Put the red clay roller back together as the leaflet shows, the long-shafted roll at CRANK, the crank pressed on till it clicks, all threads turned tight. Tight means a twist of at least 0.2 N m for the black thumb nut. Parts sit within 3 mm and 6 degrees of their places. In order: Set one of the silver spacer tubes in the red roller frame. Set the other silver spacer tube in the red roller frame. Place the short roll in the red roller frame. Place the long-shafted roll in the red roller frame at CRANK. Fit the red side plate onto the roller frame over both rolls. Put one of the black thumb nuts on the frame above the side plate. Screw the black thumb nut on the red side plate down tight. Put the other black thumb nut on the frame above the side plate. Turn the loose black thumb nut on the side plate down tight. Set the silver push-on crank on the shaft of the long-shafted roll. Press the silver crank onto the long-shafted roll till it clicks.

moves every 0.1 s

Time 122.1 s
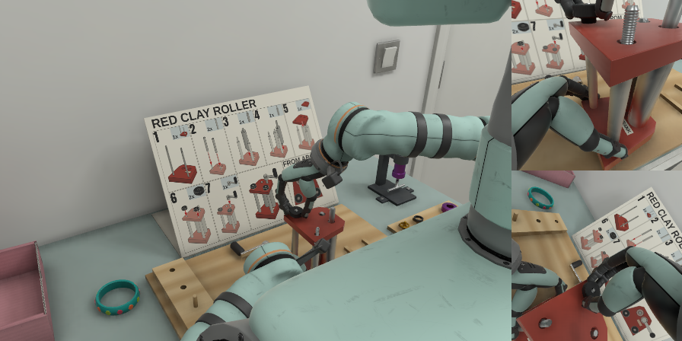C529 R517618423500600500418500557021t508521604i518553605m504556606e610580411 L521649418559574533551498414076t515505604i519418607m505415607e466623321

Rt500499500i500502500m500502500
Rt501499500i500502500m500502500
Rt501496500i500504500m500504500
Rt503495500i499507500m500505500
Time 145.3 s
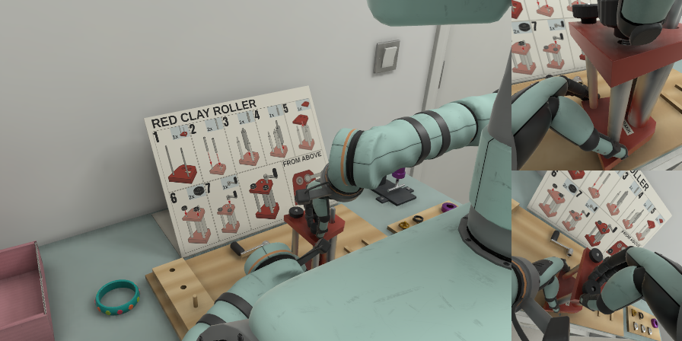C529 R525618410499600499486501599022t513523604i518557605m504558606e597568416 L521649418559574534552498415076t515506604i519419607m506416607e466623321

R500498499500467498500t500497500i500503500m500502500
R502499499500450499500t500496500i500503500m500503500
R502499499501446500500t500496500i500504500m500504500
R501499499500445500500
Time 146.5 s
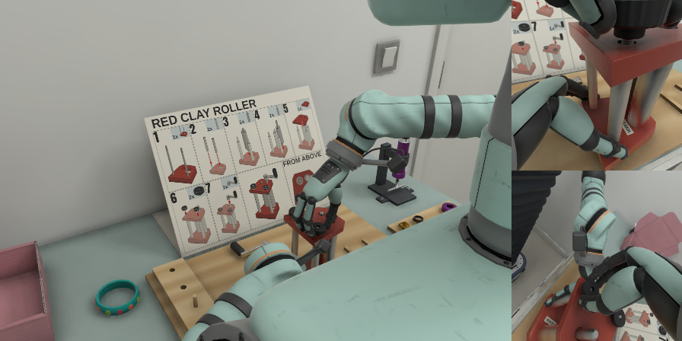C529 R525618410500600500414500450022t514520605i518555605m504555605e615569410 L521649418559574534552498414076t515506604i519418607m505416607e466623321

Rt499501500i500499500m500500501
R500499499500503500500t500506499i499498499m500500499
R500499500500523499500t500511498i499496498m500499499
R499499500500543499500t500512497i499494498m500497498e517491492
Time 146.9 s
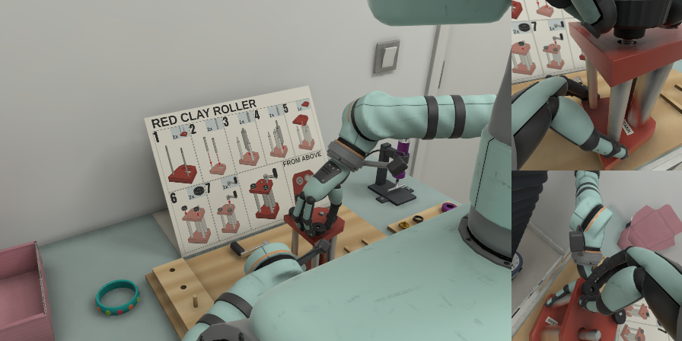C529 R525618410501600500407501464021t513521604i518555605m504555605e617568410 L521649418559574534552498414076t515506604i519418607m505416607e466623321

R499499499501551500500i500493498
R499499498500553500500m500496499
R499499499500554500500
R498499500501555500500t502509498
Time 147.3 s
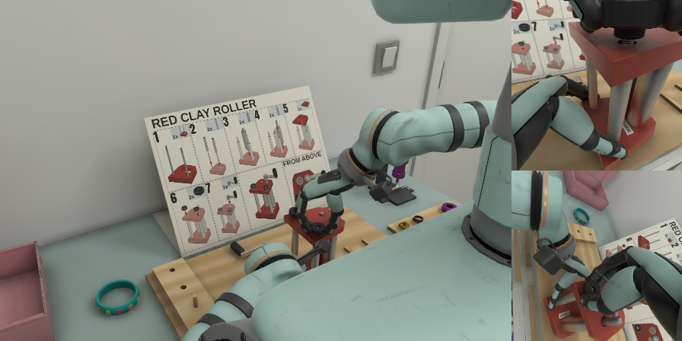C529 R525618409501600499409502542019t512523604i518554605m503555605e619567409 L521649418559574534552498414076t515506604i519418607m505416607e466623321

R499499500501555500500
R499499500501554500500t502507499i499495499m500496499
R499499500501554499500t500502500i500498500m500499500
R499498499502546499500t499500500i500501500m500501500
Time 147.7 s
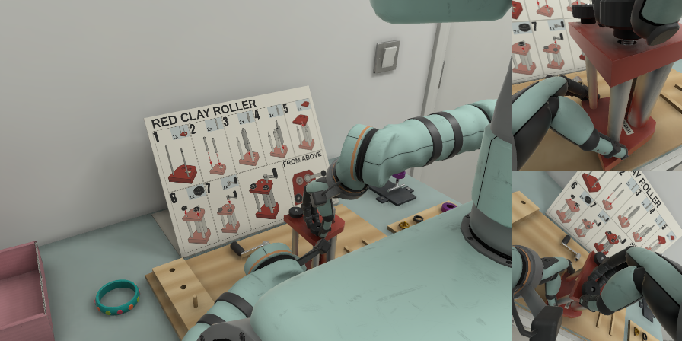C529 R525618410499600499470501596020t512522604i518554605m503555605e602569415 L521649418559574534552498414076t515506604i519418607m505416607e466623321

R499498499502508499500t500499500i500501500m500502500
R500499498500467498500t500498500i500502500m500502500
R502500498500449499500t500498500i500503500m500503500
R502499499500446500500t500497500i500504500m500504500
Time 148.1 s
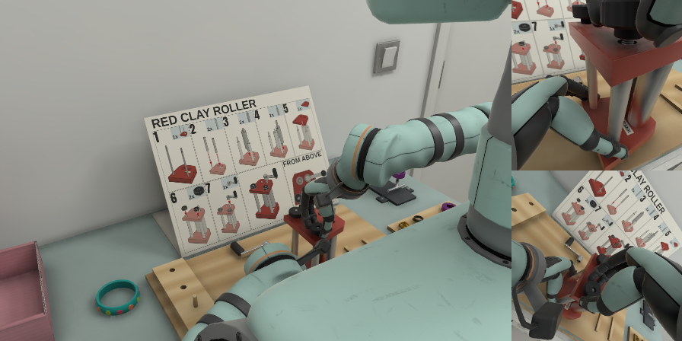C529 R525618409500600499446501584025t512520604i518557605m503558605e609571413 L521649418559574534552498415076t515506604i519418607m505416607e466623321

R501499499500445500500i500503500
R500499500500445500500i500503500
R499498500500445501500
R499498501499446501500t501504500i499497500m500497500
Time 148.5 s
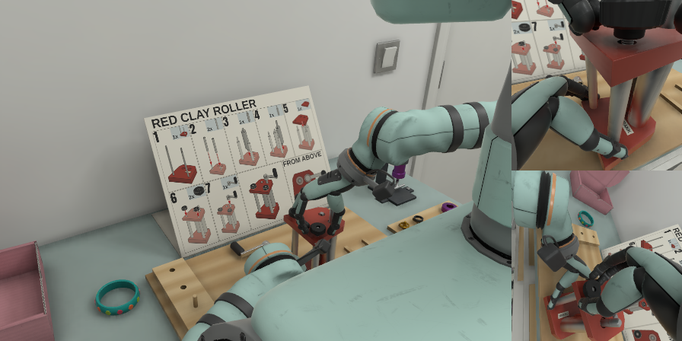C529 R525618409502600501401502516030t512518604i518561605m503561605e620567408 L521649418559574534552498414076t515506604i519418607m505416607e466623321

R500498501499446501500t501506500i499495500m500495500
R499497500499453501500i500495500m500495500
R498497499499491501500t500502500i500495500m500495500
R498498499499532500500t499499500i500499500m500495500e511494495
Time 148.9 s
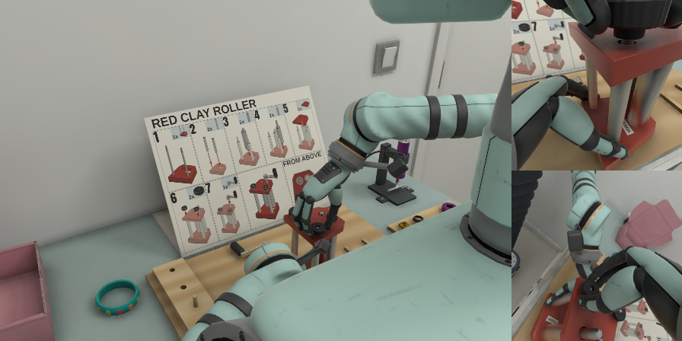C529 R525618410501600501406501465022t514521605i518556606m503556605e617568409 L521649418559574534552498414076t515506604i519419607m505416607e466623321

R500499498500550500500m500495500
R500499498500553500500t500503499i500497499m500499499
R499499499500554500500t501508499i500494499m501498499
R499499500501554500500t501511498i500492498m501496498
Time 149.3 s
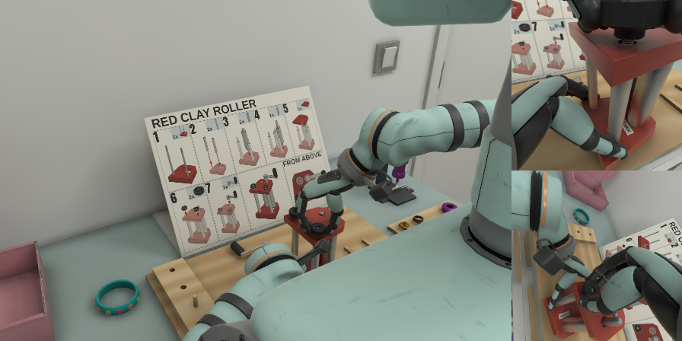C529 R525618409501600499409501542021t512522604i518555605m503556606e619566409 L521649418559574534552498415076t515506604i519418607m505416607e466623321

R499499500501555500500t501511497i499492498m500494498
R499499500501555500500t501508498i499494498m500496498
R499498500501554499500t500502500i500498500m500499500
R499498500501546498500t500499500i500501500m500501500
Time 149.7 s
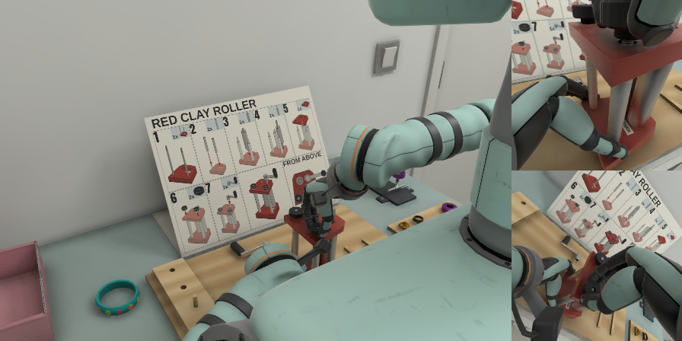C529 R525618410499600498470501596020t513523604i518555606m503556606e602569415 L521649418559574534552498415076t515506604i519419607m505416607e466623321

R499498499502507498500t500498500i500501500m500501500
R500499498501467499500t500498500i500502500m500502500
R503499499500450499500t500497500i500503500m500503500
R502499500500446500500t500495500i500506500m500505500
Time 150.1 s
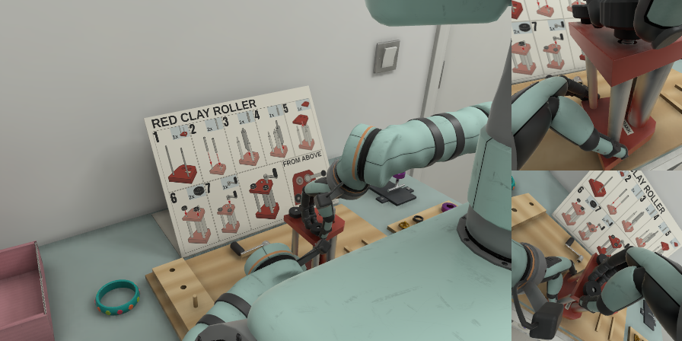C529 R525618409501600499446501584025t512520605i518557606m503559606e609571413 L521649418559574534552498415076t515506604i519418607m505416607e466623321

R500499499500445500500t500497500
R500499499500445500500m500502500
R500498500500446501500m500500499
R499498501499446501500t501504500i500496500m500496499
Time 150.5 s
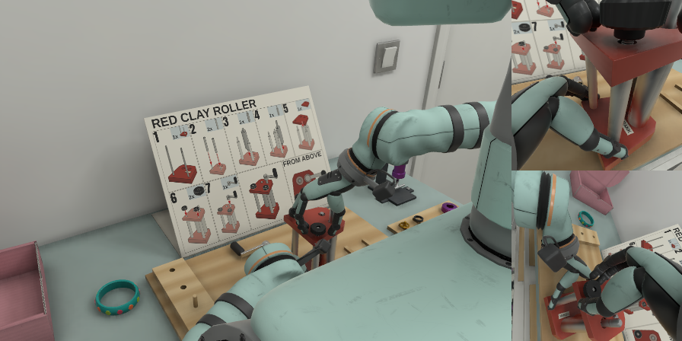C529 R526618409502600500401502516032t512517605i518562606m503562606e621567408 L521649418559574534552498415076t515506604i519418607m505416607e466623321

R499498501499446501500t501506500i500494500m500494500
R499498500499450501500i500494500m500495500
R499497500499468501500t500505500i500494500m500495500
R498497499499488501500t499499500i500494500m500494500
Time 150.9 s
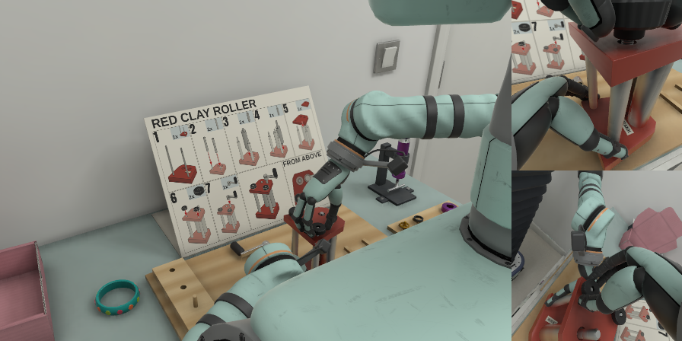C529 R526618410500600501413500451022t514521605i518556606m503556605e615569410 L521649418559574534552498414076t515506604i519418607m505416607e466623321

Ri500499500
hold
R500499500500504499500t499508498i499495498m500500499
R500499500500523499500t500512498i499492498m500499499
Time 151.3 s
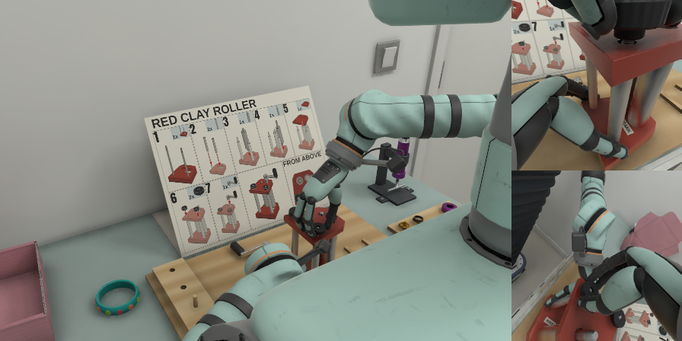C529 R525618410500600500413500452021t514520605i518554606m503553606e615569410 L521649418559574534552498414076t515506604i519418607m505416607e466623321

R500500499500543499500t500510498i500493498
R499499498501552500500t500509498i500493498m500497499e515493493
R499499498501553500500t501510498i499492498
R499500499500554500500t502511497i499492498m501495498
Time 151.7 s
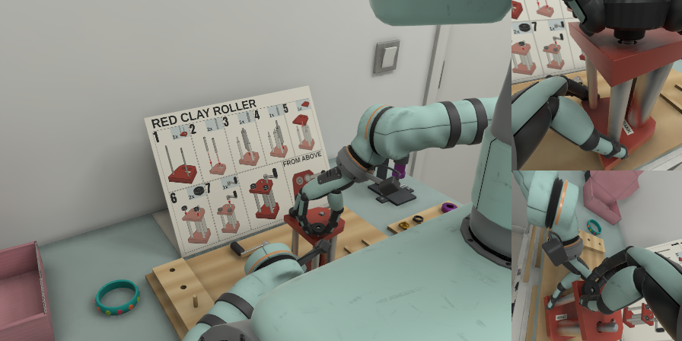C529 R525618409502600500403502522019t512522605i518553606m503555606e620566408 L521649418559574534552498415076t515506604i519418607m505416607e466623321

R499499499500554501500t503512497i499491498
R499499500501555501500
R499499499501554500500t502509498i499493498m500496498
R499499499501554499500t500503499i500498499m500499499
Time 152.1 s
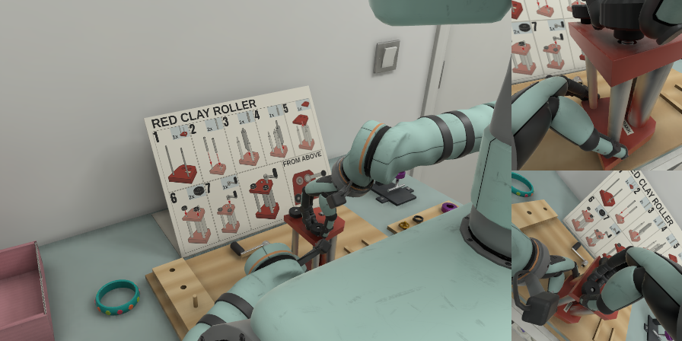C529 R525618410499600499451501587019t513523604i518554606m504555605e608570413 L521649418559574534552498415076t515506604i519419607m505416607e466623321

R499499499501547498500t500499500i500501500m500501500
R499498499501508498500t500498500i500501500m500501500
R500499498501467499500t500498500i500502500m500502500
R502499498500449500500t500497500i500503500m500502500
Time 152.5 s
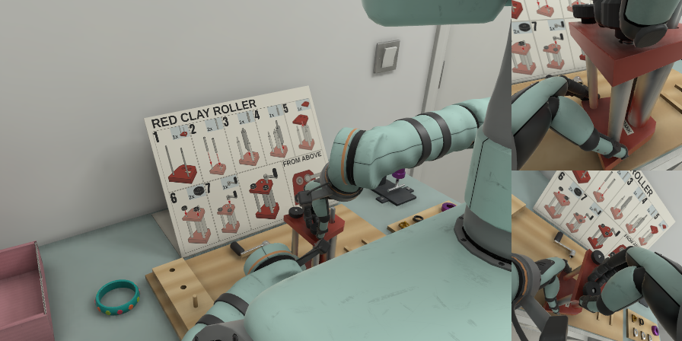C529 R525618410500600499464501593023t512521604i518555606m503557606e603571414 L521649418559573534552498414076t515506604i519419607m505416607e466623321

R502499499500445500500t500495500i500507500m500506500
R500499499500445500500t500496500i500507499m500505500
R499499499500445500500t500498500i500505499m500503500
R499498499500446501500i500501500
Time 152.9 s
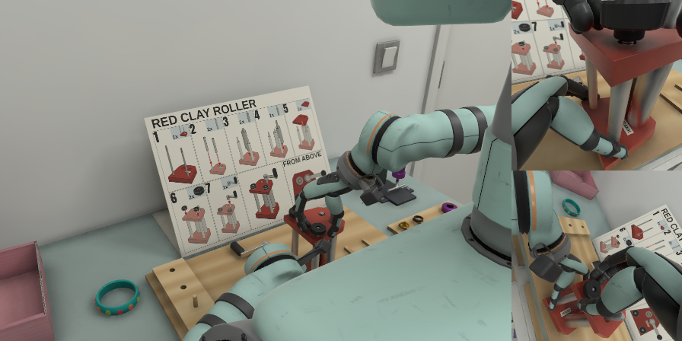C529 R525618409502600500407502536033t512517604i518563605m503562606e619568409 L521649418559574534552498414076t515506604i519418607m505416607e466623321

R500498501499446502500t501504500i500496500m500496500 Lt492454495i500519502m500517499
R500498501499446501500t501506500m500494500
R499497500499454501500i500494500
R498498499499492501500t500505500i500495500m500494500
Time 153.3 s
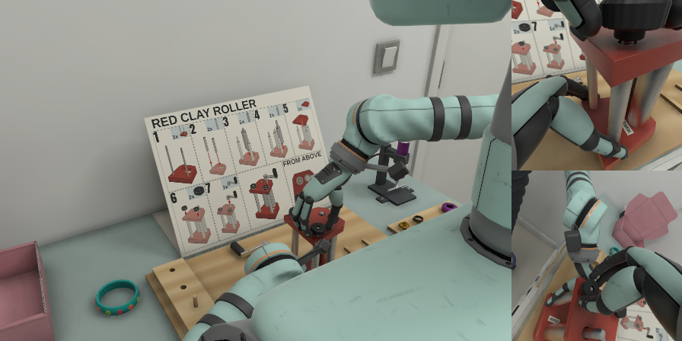C529 R526618410501600501408501460025t513521605i518559605m503557606e617569410 L521649418559574534552498415076t515506604i519418607m505416607e466623321

R498499499499532500500t499499500i500495500m500494500
R500499497500549499500i500494500m500494500
R500499497500553500500t501503499i499498499m500499499
R499499498500554500500t501507499i499496499m500497498
